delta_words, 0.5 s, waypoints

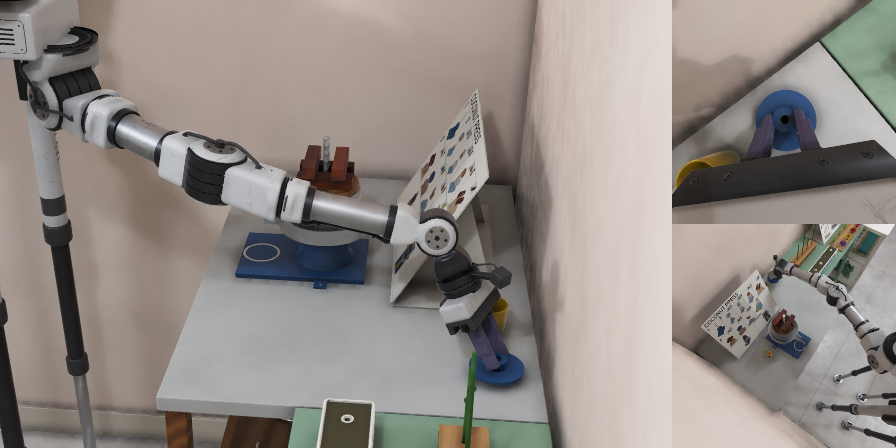R 268 927 1311, 45 86 -25, -48 0 -88, 29. Base. Camera 961, 1 47 88, 100 -2 0

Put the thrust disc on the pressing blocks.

R left 109 up 117 away 126 cw 10 tipleft 1 close 29 B500500500
